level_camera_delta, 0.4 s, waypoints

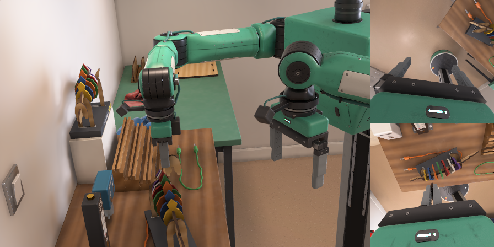R -93 579 1010, 0 100 0, -5 0 100, 5. L 180 478 779, -1 100 1, -47 -1 89, 110. Camera 852, -3 43 90, 100 7 0

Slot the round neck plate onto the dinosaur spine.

R506549420500478500495 L500500500
